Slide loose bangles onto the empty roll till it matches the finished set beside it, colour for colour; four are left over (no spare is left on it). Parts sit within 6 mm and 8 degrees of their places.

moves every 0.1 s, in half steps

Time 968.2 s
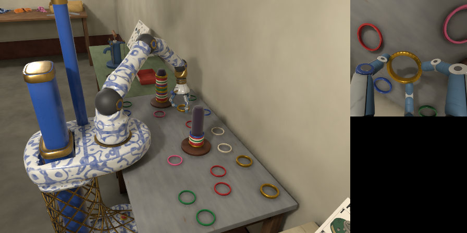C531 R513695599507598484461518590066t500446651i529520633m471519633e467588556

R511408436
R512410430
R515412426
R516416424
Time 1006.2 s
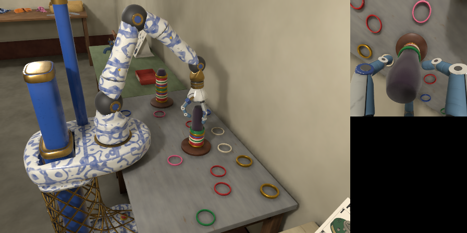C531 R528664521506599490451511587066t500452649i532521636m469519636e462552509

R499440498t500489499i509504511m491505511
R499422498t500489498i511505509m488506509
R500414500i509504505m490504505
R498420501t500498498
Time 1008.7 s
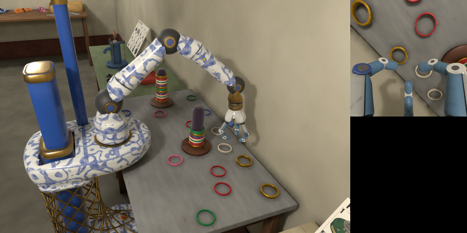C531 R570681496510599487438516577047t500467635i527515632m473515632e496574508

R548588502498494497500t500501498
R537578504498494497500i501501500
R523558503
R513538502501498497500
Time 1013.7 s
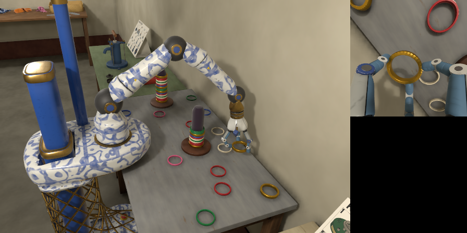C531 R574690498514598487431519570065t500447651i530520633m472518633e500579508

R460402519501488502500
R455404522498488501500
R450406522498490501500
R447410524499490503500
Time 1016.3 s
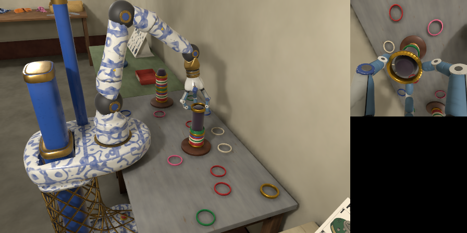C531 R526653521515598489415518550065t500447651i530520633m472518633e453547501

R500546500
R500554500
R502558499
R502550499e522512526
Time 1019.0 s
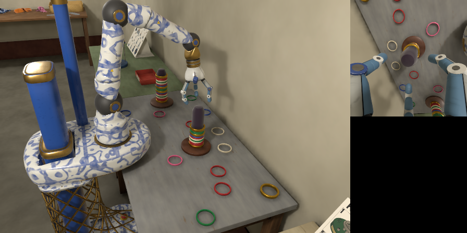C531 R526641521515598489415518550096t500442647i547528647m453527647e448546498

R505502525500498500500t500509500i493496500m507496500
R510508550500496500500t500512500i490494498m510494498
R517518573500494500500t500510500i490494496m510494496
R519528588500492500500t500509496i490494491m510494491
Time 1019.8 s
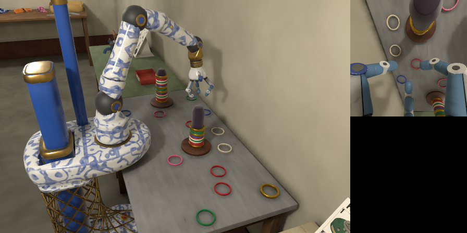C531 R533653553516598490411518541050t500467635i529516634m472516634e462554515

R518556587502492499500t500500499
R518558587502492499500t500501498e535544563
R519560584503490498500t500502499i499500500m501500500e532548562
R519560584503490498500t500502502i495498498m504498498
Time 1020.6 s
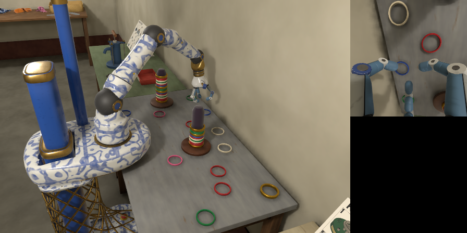C531 R540679588517598494406518529047t500468633i527515632m473516632e477577540

R517568576502490499500
R517570573502490499500
R515568565503492498500
R511560551503492498500
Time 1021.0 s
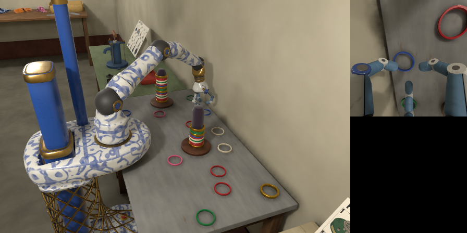C531 R543694603517598495404518523047t500468633i527515632m473516632e483595550

R509544532
R507530517
R504514507
R501504502
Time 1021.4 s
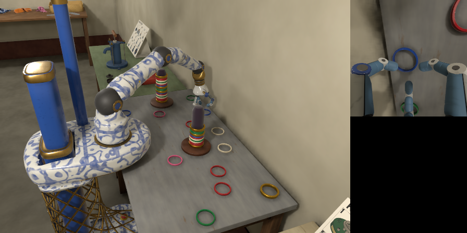C531 R544699606518598496404518522047t500468633i527515632m473516632e485603552

hold
hold
Rt500491505
Rt500477509
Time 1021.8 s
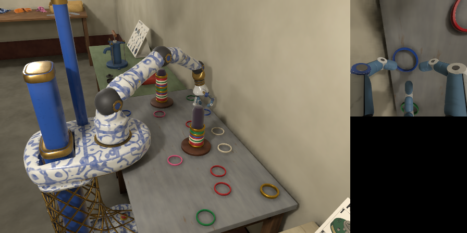C531 R544699606518598496404518522051t500462636i527515632m473516632e484603552

Rt500477508
Rt500483505
Rt500491503
Rt500495502
Rt500495502
Rt500493502
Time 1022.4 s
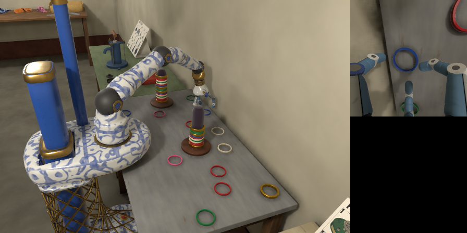C531 R544699606518598496404518522071t500433646i527515632m473516632e484603552

Rt500493502
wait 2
R498516501
R499532503
R499538503
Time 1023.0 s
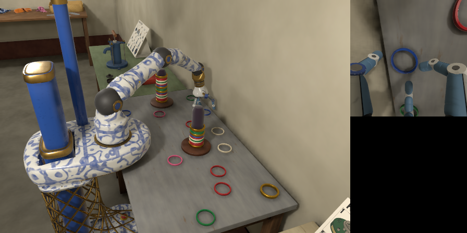C531 R544703606518598496404518521072t500431647i527515632m473516632e485605553

R500532500t500499500
R499524498
R500516500
hold
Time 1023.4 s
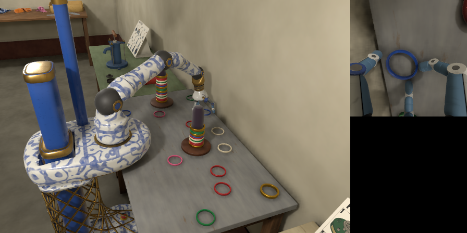C531 R544708606518598496404518522072t500430647i527515632m473516632e485608554

hold
hold
hold
Rt500510500
Rt500516502
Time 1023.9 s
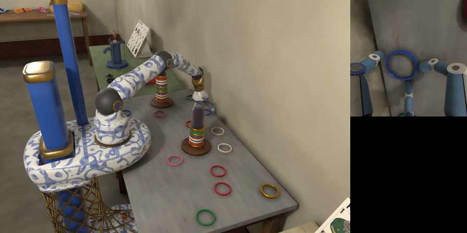C531 R544708606518598496404518522069t500436647i527515632m473516632e485608554

Rt500516501
Rt500516500
Rt500516499
Rt500515499
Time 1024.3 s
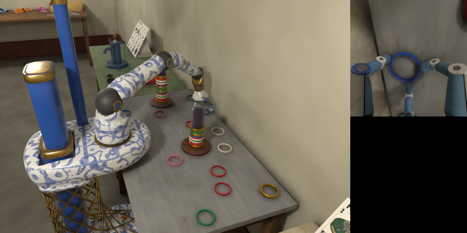C531 R544708606518598496404518522062t500450648i529518633m472517632e485608554

Rt500512500m500498500
Rt500509500i497496499m501498500
Rm502498500
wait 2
R498482492
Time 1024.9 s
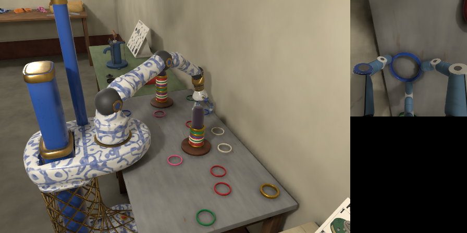C531 R544708606518598496404519522062t500451649i529519633m472517633e485608554

R496458481498502501500
R494430466500506500500
R491414452501508502500e481412472
R489406442499508503500
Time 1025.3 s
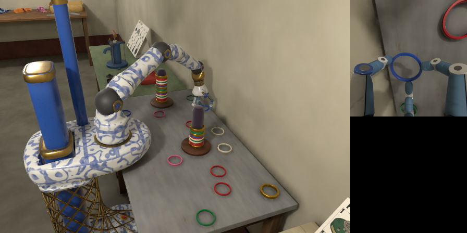C531 R542695600518598496405518525062t500452649i530519634m471517634e483594549

R487406434499510503500
R486410429499510503500
R484412426499510503500
R485416423499510503500
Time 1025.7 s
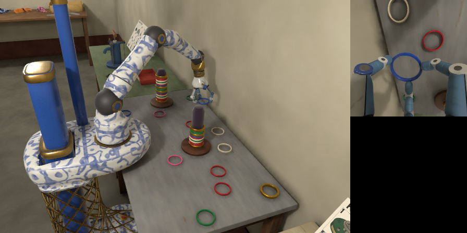C531 R539676585516599496407517532062t500452649i530519634m471517634e477575539

R485418419499510503500
R484422414498510501500
R483426412498508501500
R481432409498508504500
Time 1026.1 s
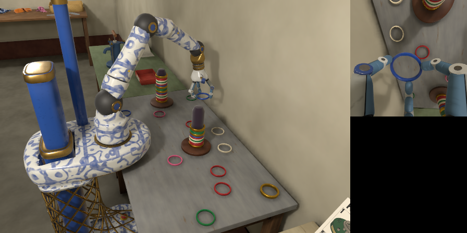C531 R536660568516599495409516538062t500452649i530519634m471517634e470561525

R481438404498510504500
R482446402499510503500
R480452398499510503500
R479460394499510503500
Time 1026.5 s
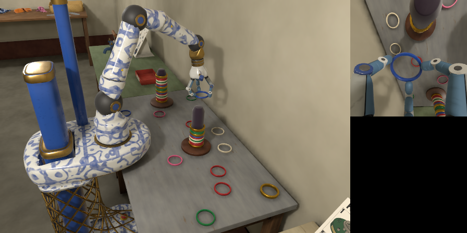C531 R532648547514599494411515544062t500452649i530519634m471517634e461552511

R480470391499510503500
R482482397499508503500
R484490410498508501500
R488496435
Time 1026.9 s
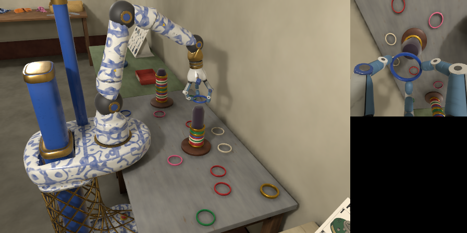C531 R528644526512599494414514550062t500452649i530519634m471517634e452547500

R492500458
R497502479
hold
hold
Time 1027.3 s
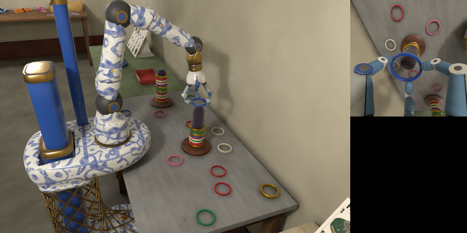C531 R527644520512599493415514550062t500452649i530519634m471517634e450547498

hold
hold
R500516500501500502500
R498534501
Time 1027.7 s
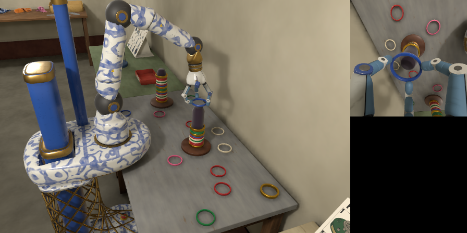C531 R527645521512599493415514550062t500452649i530519634m471517634e451547499

R500542500503502501500
R500542500
R500544500
R500548500
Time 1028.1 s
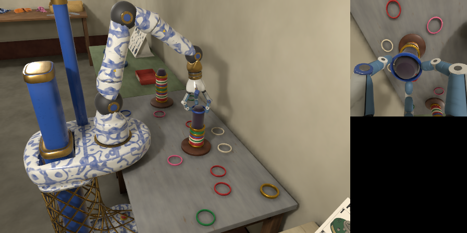C531 R527655521511599494415513551062t500452649i530519634m471517634e455548501

R500554500e525510523
R500558500
R500548500
R499532498
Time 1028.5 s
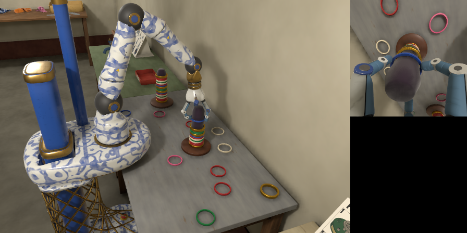C531 R527666521511599494415513551062t500452649i530519634m471517634e461550505

R500514500
R500504500
R500500500
hold
Rt500506500i497497499
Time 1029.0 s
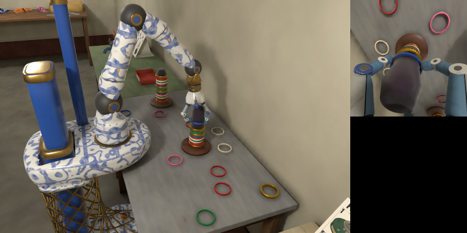C531 R527668521511599494415513551062t500452649i530519634m471517634e462551506

R500498500t500502500i499499500m501499500
R500496500t500499500i500500501m500500501
R500494500t500499500i501501502m499501502
R500490500t500498500i502501503m498501503
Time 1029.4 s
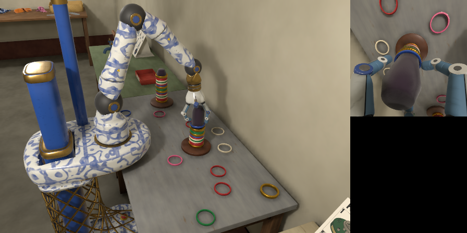C531 R527667521511599494415513551064t500451649i531519635m470518635e461551506

R500478500t500492500i506503508m494503508
R500462500t500489499i509504511m490505511
R500438500t500490498i512506508m487507508
R500420500t500495498m491505504
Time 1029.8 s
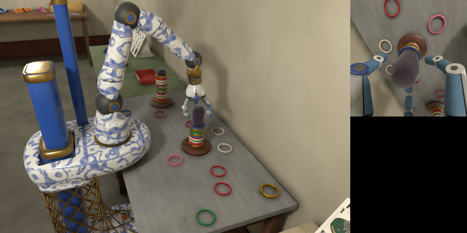C531 R527657521512599494415513551089t500440648i542525646m458525646e457549503

R499414498t500499499i504502501
R499420498t500501499
R500438500t500502500
R500460500t500503500
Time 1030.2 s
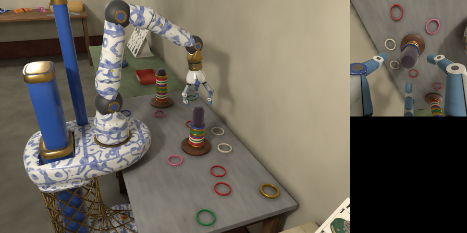C531 R526642521512599494415513551092t500441647i545526647m456526646e450547498

R500480500t500504500
Rt500504500
Rt500504500
Rt500504500
R500502504t500502500i498498500m502498500
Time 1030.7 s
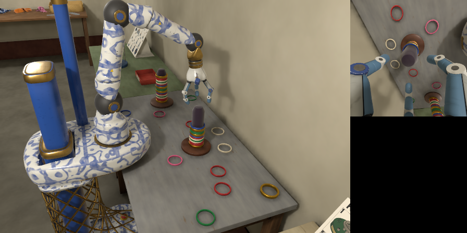C531 R527641521511599494415513551088t500447647i545526647m456526646e449546498

R498506524t500507500i493495499m507495499
R496512549500504500500t500512497i490494495m510494495
R495528570500508500500t500512495i490494492m511494492
R495542582499510498500t500511491i489494488m511494488
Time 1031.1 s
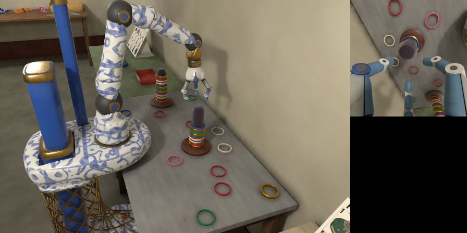C531 R526644530511599494416513553065t500458644i535520642m466520642e452547501

R494554585499512498500t500509490i496497494m504498494
R494562585499512498500t500504495i497498495m503498495
R495568579499512498500t500501498
R495570575499510498500e531532568
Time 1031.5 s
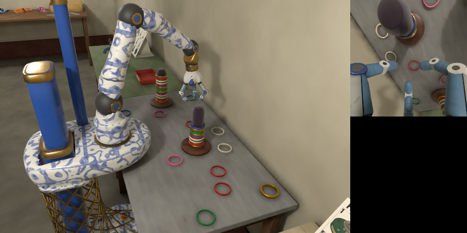C531 R525656547512599491422515560050t500466636i528516634m472516634e460552513

R494574573499510498500t500501498i499500499m500500499
R495576570501512497500t500502498m500500499
R496580565501512497500t500502501i495497498m505497498
R496582560499512498500t500499501i500500499m500501500
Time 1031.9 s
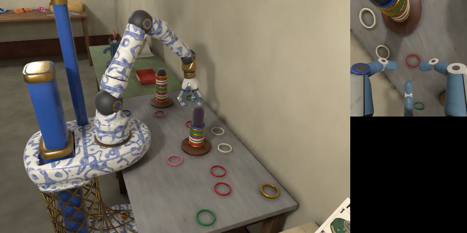C531 R524673562512599489427517566047t500467634i527516632m473515632e466561528

R496586556499512498500t500501499i500500499m501500500
R495588551501512497500t500501498i502501501m498501501
R496582537502510499500t500501498
R498572524500508500500
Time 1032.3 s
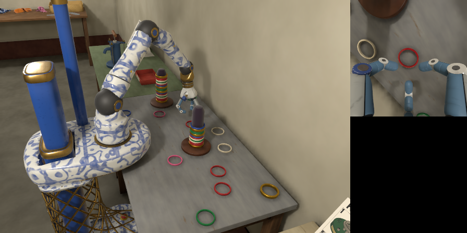C531 R523691572512598487433518572047t500468633i527516632m473516633e471573541

R501552513
R500534504502502499500
R500516500
hold
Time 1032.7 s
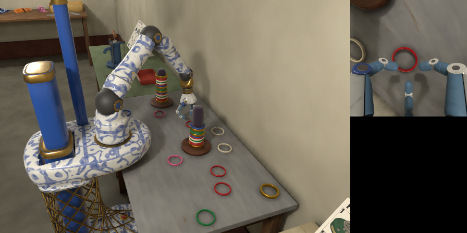C531 R523699574512598487435518574047t500468633i527516633m473516633e474578545

hold
R500498500
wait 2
Rt500476509
hold
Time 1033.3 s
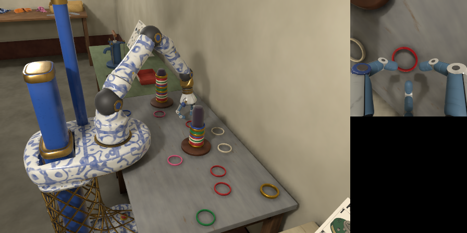C531 R523699574512598487435518574051t500462636i527516633m473516633e474578545

Rt500479507
Rt500490504
Rt500494503
Rt500495502
Rt500493502
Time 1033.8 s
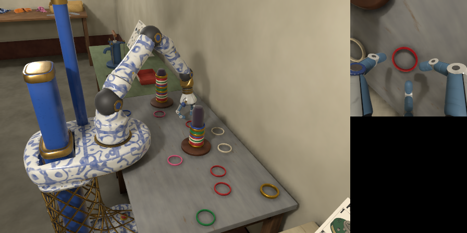C531 R523699574512598487435518574071t500432647i527516633m473516633e474578545

Rt500492502
hold
Rt500498500
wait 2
R500516500t500499500
R502532499
R502538499t500498500
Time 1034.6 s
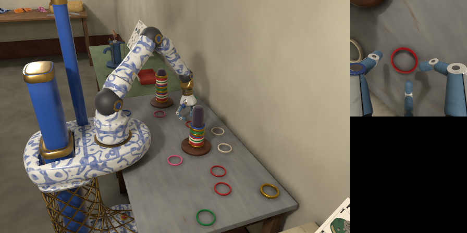C531 R523702574512598487435518574072t500431647i527516633m473516633e475580546

R499532498t500499500
R499524498
R500516500e495512512
Re494506510
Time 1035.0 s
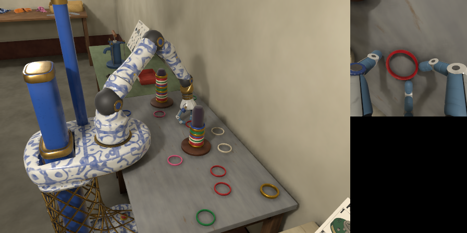C531 R523708574512598487435518574073t500429647i527516633m473516633e476584548

hold
hold
hold
Rt500510501
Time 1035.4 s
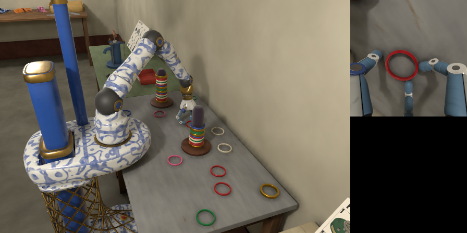C531 R523708574512598487435518574073t500429647i527516633m473516633e475584548

Rt500517502
Rt500517502
Rt500516501
Rt500516500
